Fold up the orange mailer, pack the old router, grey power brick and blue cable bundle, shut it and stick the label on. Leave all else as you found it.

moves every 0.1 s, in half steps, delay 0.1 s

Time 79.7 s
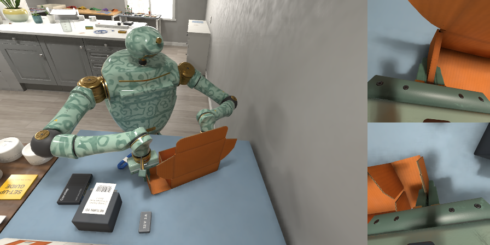C538 R469663356504600494410501457002e394610350 L543670385521587457410500456009e573635466

R539444516493500515500
R545450518492500512500
R545462518493498508500
R537476516496498505540
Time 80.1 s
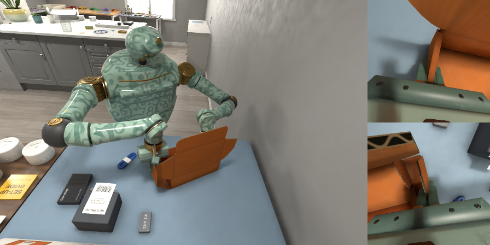C538 R476652359492599489410488458002e408597350 L543670385522587457410500456009e573635466

R524488510497500501540
R512496502498500499536
hold
R503500499
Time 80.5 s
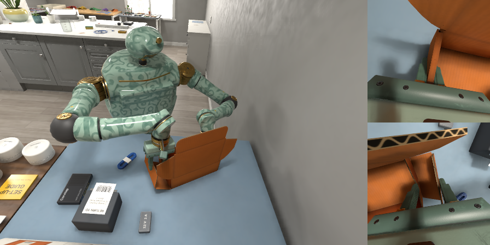C538 R480649361490599488411486458050e415593351 L543670385522587457410500456009e573635466

hold
R501502498501500496515
R494502492503500484500e461528490
R488506486508500469522
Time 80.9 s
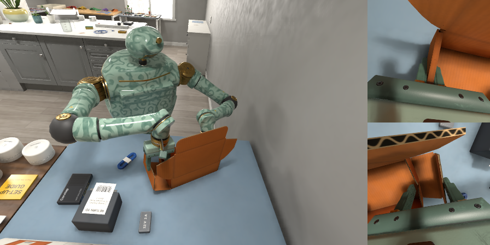C538 R480649361493599488410488457065e414593351 L543670385522587457410500456009e573635466

R481512480515500452500
R478518476520500441507
R483536480522502442500
R491554489523502444500
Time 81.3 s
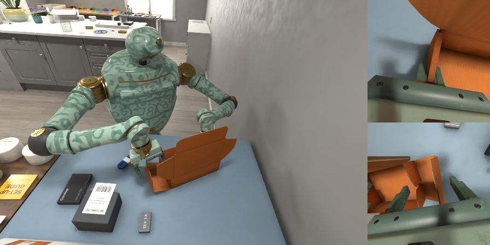C538 R476652357528596499413525458094e393607350 L543670385522587457410500456009e574635466

R501554498520500454500
R508544502515500465500
R526526510510500476500
R539508516507500485500
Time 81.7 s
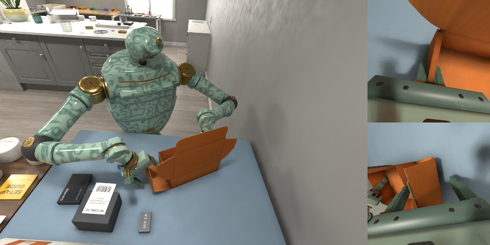C538 R476662356555583511425555464094e375623356 L543670385522587457410500456009e574635466

R542482513505500489500
R539464508508500488503
R536452507509502486500
R536452511507500483500
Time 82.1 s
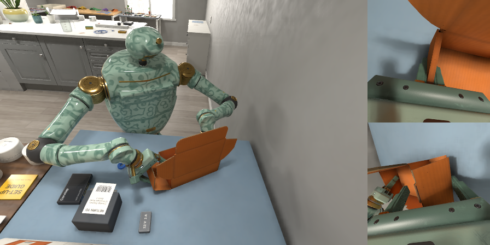C538 R484657359562577514430563467097e378626356 L543670385522587457410500456009e573635466

R540456512508500481500
R544464514510500480500
R544474514509500484500
R536488511506500487500
